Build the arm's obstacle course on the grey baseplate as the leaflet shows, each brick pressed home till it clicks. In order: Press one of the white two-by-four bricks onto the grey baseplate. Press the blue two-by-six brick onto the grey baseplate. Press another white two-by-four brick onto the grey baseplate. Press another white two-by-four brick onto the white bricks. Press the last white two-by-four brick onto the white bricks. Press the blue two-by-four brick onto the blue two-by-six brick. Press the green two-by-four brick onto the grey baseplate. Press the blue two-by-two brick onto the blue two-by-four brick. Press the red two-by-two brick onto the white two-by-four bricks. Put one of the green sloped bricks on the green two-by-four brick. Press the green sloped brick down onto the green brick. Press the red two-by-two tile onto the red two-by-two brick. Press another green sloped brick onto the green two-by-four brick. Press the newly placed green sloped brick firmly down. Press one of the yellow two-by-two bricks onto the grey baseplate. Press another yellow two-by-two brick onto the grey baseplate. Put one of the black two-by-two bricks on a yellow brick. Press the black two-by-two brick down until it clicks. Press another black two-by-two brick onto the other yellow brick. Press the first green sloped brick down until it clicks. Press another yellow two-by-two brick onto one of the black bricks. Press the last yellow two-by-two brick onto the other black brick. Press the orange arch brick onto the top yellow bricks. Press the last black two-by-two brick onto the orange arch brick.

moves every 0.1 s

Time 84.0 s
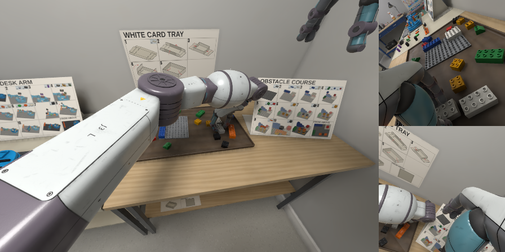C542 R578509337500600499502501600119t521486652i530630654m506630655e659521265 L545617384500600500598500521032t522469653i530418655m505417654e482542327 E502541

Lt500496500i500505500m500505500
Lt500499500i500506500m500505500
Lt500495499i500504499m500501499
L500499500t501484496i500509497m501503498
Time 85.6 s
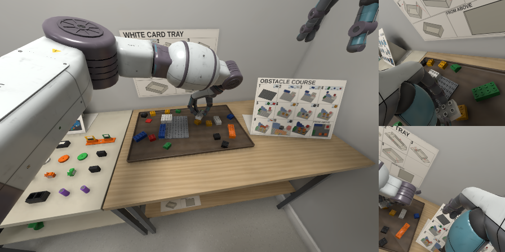C542 R578509337500600499502501600119t521486652i530630654m506630655e659520265 L514599393499600500590501456026t522466653i531421654m506420654e444516330 E502541

L463500512500523499500e449491494
L464499512500523499500e449493492
L464501511500522500500t503474492e449501491
L464500512500522500500e448501488
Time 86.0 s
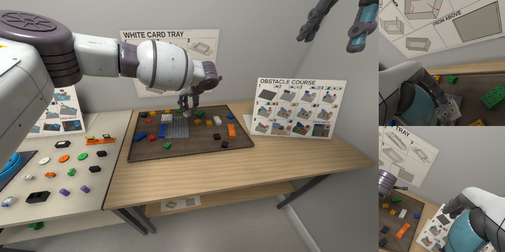C542 R578509337500600499502501600119t521486652i530630654m506630655e659521265 L499599399499600500570500428026t522466653i531421654m506420654e423514326 E502541

L463500512500522499500e449500486
L463500511500522499500e451499484
L463499511501523499500e452500482
L464500511501523499500e452503480
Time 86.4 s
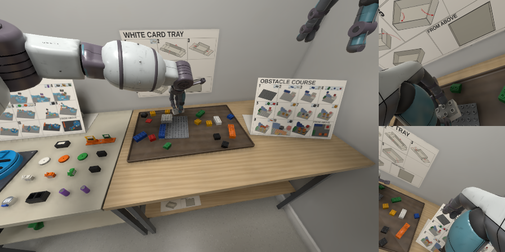C542 R578509337500600499502501600119t521486652i530630654m506630655e659521265 L485599403499600500546500411026t522466653i531421654m506420654e402513320 E502541

L464502512500522499500e456505480
L464504512500521499500e460506480
L468511510500519499500e467509483
L475515508500515499500
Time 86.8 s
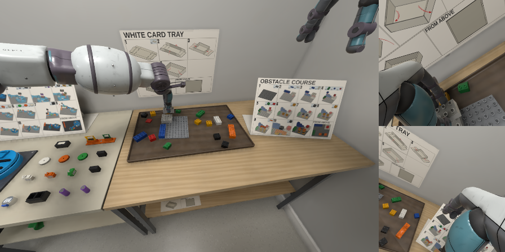C542 R578509337500600499502501600119t521486652i530630654m506630655e660521265 L469602408499600500513500401026t522466653i531421654m506420654e386516312 E502541

L486517506500509499500
L494518503500504499500
L499511501
L499504500
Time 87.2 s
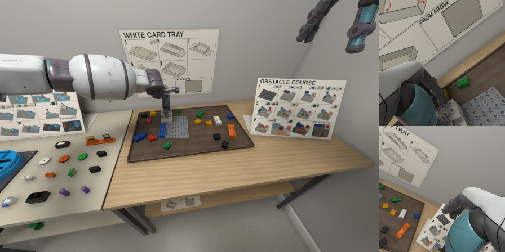C542 R578509337500600499502501600119t521486652i530630654m506630655e659521264 L467608408500600500507500400026t522466653i531421654m506420654e382521310 E502541

hold
Lt504473492i499517494
hold
L500502502500498500500
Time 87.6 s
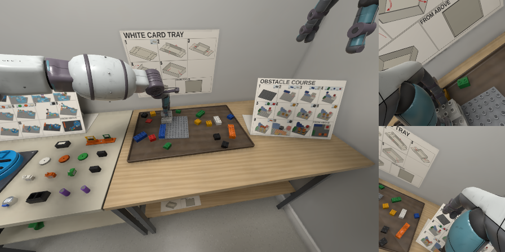C542 R578509337500600499502501600119t521486652i530630654m506630655e659521265 L467608409500600500507500400025t523467653i530421654m506420654e382521310 E502541

L499504503499497500500
L499505503
L500505501
L499504500
